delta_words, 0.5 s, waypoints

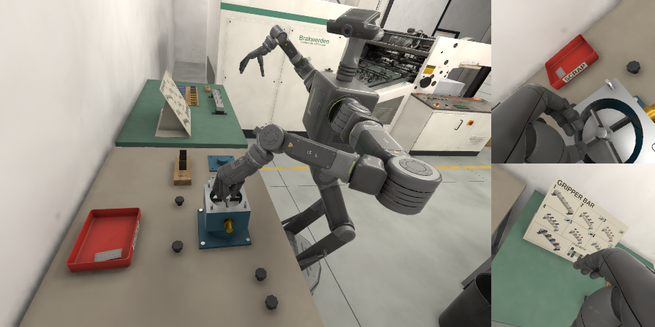R 72 275 1329, 0 100 0, -100 0 2, 96, tips 15 -12 123, 21 106 124, 4 106 125, -13 107 122, -28 104 102. L 9 465 544, 0 100 0, 98 0 20, 14, tips 15 -32 124, 23 -61 126, 6 -61 125, -10 -40 66, -21 -39 60. Base. Camera 641, 7 54 84, 99 -13 0

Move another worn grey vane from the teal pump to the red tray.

R right 0 L down 33 tipleft 1t500499500i500502500m500502500l500500500 B500500500
